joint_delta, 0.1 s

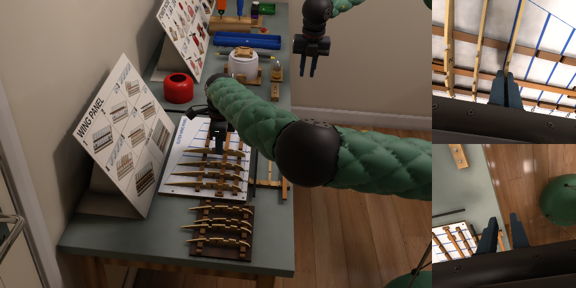R joints 116 57 -110 120 -77 85 -41, 658 -259 168, 0 1 -100, -98 -21 0, 21. L joints 106 26 -116 90 105 -71 70, 849 59 36, 0 0 -100, 20 -98 0, 3. Torso joints 503. Camera 535 1076 878, 24 -75 -61, -95 -32 2

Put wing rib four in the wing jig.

L497499500498498501499497
